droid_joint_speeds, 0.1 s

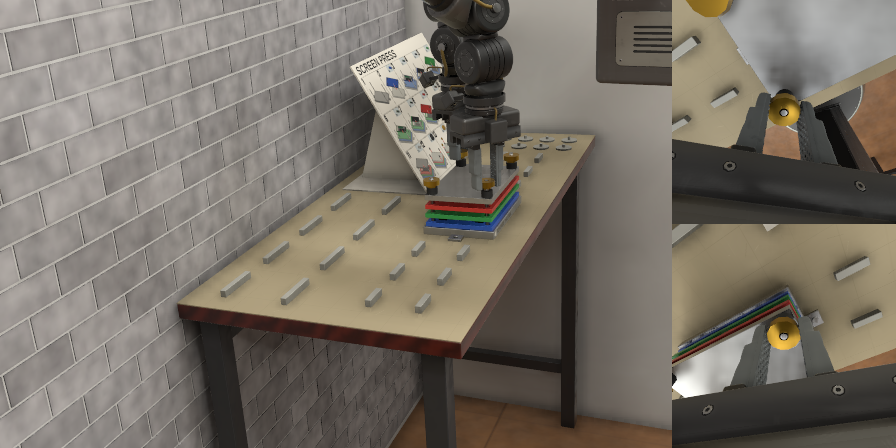R joints 89 11 -110 96 -70 -3 -1, 489 -90 104, -1 0 -100, -9 -100 0, 29. L joints 95 1 -121 120 -61 -10 -7, 360 60 104, 0 0 -100, -53 -85 0, 27. Torso joints 804. Base. Camera -280 1343 569, 57 -75 -35, -81 -58 -9

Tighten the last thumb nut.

[0.18, -0.01, -0.08, 0.05, 0.05, 0.17, 2.30, 0.82, 0.21, -0.02, -0.03, 0.11, 0.11, 0.10, -2.15, 0.81, -0.061, 0.000, 0.000, 0.00]
